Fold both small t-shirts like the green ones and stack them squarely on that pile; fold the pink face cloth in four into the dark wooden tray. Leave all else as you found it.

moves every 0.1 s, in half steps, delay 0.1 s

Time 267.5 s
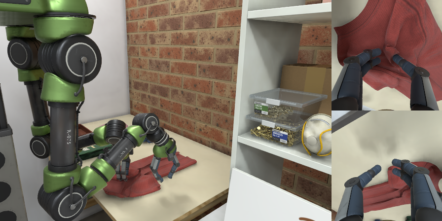C516 R497626461500600500407500463023t500479645i512520647m488519646e425604397 L453639486500600500517500599026t500522645i512480646m488479646e371606494

L496500492
L496500492
L496500492
L496500492
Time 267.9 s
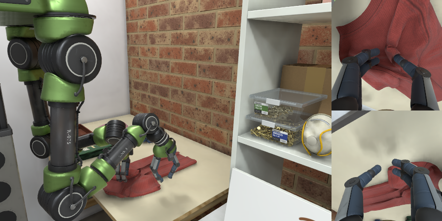C516 R497626461500600500407500463023t500479645i512520647m488519646e425604397 L453639484500600500516500599031t500525645i512476647m488477646e371606494

hold
hold
hold
R503500492 L504500478500514500500
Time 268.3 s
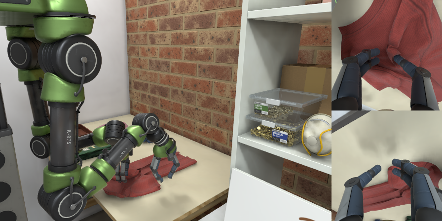C516 R497626461500600500407500463023t500479645i512520647m488519646e425604397 L453639483500600500516500599031t500525645i512477647m488477646e371606494

R509498486 L509502459500526500500
R511498481 L512502449500536500500
R511498483 L512498455500538500500
R503502491 L507480475500534500500
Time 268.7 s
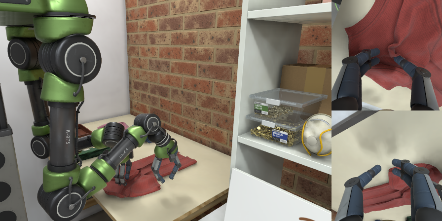C516 R498626459500600500407500463023t500479645i512520647m488519646e425604397 L455640478500600500530500596031t500525645i512477647m488477646e372606493

R497504501 L499462497500530500500
R490508511 L491446524500522500500
R482512519 L483440545500518500500
R478514524 L476442559500512500500
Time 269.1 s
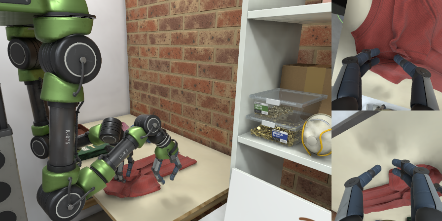C516 R498627459500600500407500463023t500479645i512520647m488519646e425604397 L455635477499600500544500590031t500525645i512477647m488477646e372606493

R475514527 L470448570500510500500
R473514528 L465456577500508500500
R472512530 L463462584503506499500
R471510532 L459470587503506499500
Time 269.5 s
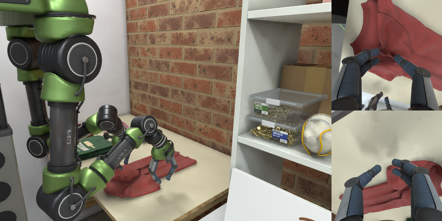C516 R494629464501600500407500463023t500479645i512520647m488519646e425604396 L450626489499600499550501587031t500525645i512477647m488477646e367606495

R472510530501498503500 L457476587
R472510530 L458482585
R475508527 L460488581500502500500
R476506525500498500500 L462492575
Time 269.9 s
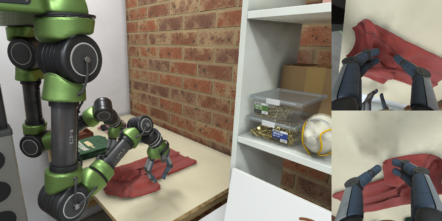C516 R490631469500600500407500462023t500479645i512520647m488519646e427604395 L444622503500600500552500586031t500525645i512477647m488477646e359605496

R478504524 L466494569
L475496546
R490502509
L493500508
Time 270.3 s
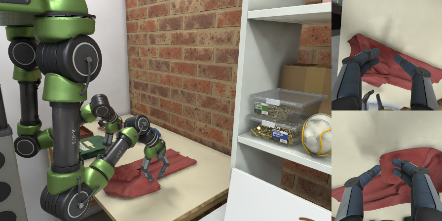C516 R487632472500600500408500462023t500479645i512520647m488519646e429604396 L439621514500600499552501585031t500525645i512477647m488477646e354605494

hold
hold
hold
R498506499 L484504509502502501500
R500514500 L468508518502504501500
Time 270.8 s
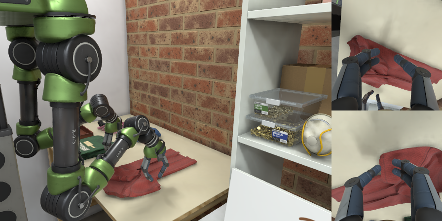C516 R486632473500600500408500462023t500479645i512520647m488519646e429604396 L438621514500600500552500585031t500525645i512477647m488477646e353604494

R499526502 L447514529500506500500
R499532504 L433518537501508498500
R499536504 L425520543501508498500
R499536504501500498500 L423520542501508498500
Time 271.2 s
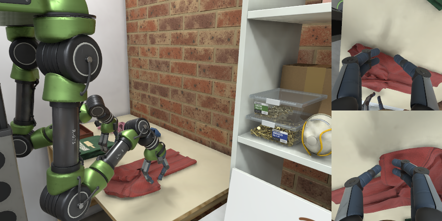C516 R487635473500600500408500462023t500479645i512520647m488519646e429604395 L433623518499600500554500584031t500525645i512477647m488477646e345603491

R499534504 L430518538502508501500
R499528504 L441516532
R497518501 L463510520502504501500
hold
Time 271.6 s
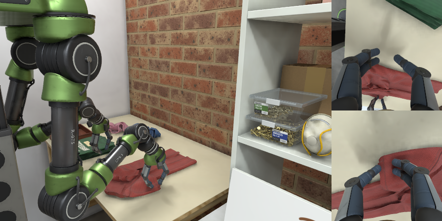C516 R486641474500600500408500462023t500479645i512520647m488519646e428604394 L420626525500600500558500581031t500525645i512477647m488477646e334598483

L492502504
hold
hold
hold
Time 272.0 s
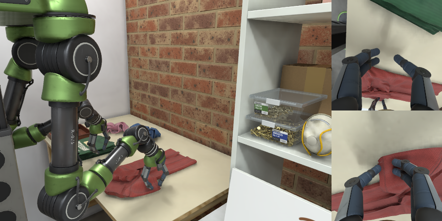C516 R486643474500600500408500462023t500479645i512520647m488519646e428604394 L418627527500600501559500581031t500525645i512477647m488477646e332597480

R500500500
R500504500
R500506500
R501506498
R499506497
R499506497
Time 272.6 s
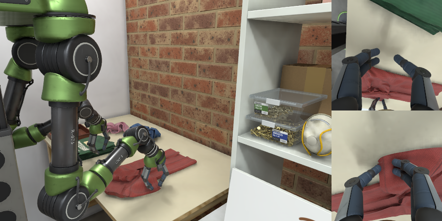C516 R486643474500600500408500462023t500479645i512520647m488520646e428604394 L418627526500600501559500581031t500525645i512477647m488477646e332597480

hold
R500506500
Rm500501501
hold
Ri500501501
hold
Rt500504500i500497501m500497501
R497506497t500505500i500496500m500496500
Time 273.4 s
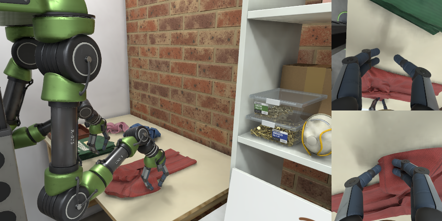C516 R486643474500600500408500462023t500479645i512520646m488519646e428604394 L418627526500600501559500581031t500525645i512477647m488477646e332597480

R495504496i500495500m500495500
R495504496t500505500i500495500m500495500
R495504496t500505500i500496500m500495500
R495504496t500505500i500496500m500496500
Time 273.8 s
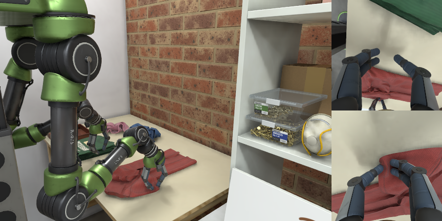C516 R486643474500600500408500462012t500485645i512515646m488514646e428604393 L418627526500600501559500581031t500525645i512477647m488477646e332597480

R493504495t500505500i500496500m500496500
R493504495t500505500m500496500
R493504495t500505500i500497501m500496501
Rt500505500i500497501m500496501
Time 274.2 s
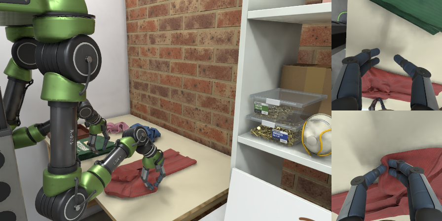C516 R485644473500600500408500462002t500490646i512510646m488509646e427604392 L418627526500600501559500581031t500525645i512477647m488477646e332597480

Rt500506500i500497501m500496501
R499506497t500504499i500496500m500495500
Rt500502499i500495500m500494500
Ri500494499m500496499
R500506500t500509496i500495498m500495498
R500506500t500522489i500487493m500486493
